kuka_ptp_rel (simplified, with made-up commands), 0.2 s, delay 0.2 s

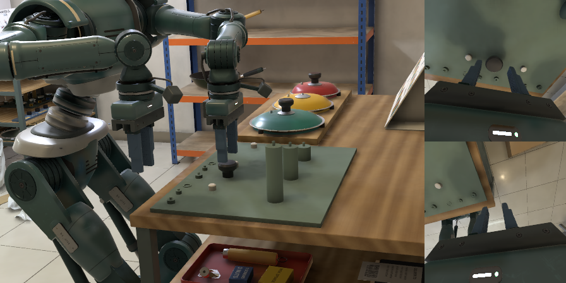R joints 76 87 -75 119 -91 91 -146, 351 -395 112, 0 -1 -100, -3 -100 1, 30. L joints 85 -16 -92 61 -94 87 -102, 431 -160 65, 0 0 -100, 2 -100 0, 57. Torso joints 323. Base. Camera 880 -1375 461, -36 89 -28, 93 35 -6

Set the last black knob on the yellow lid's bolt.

L: PTP_REL {A1 -0.84, A2 0.15, A3 -0.68, A4 0.17, A5 -0.50, A6 -0.79, A7 0.11}
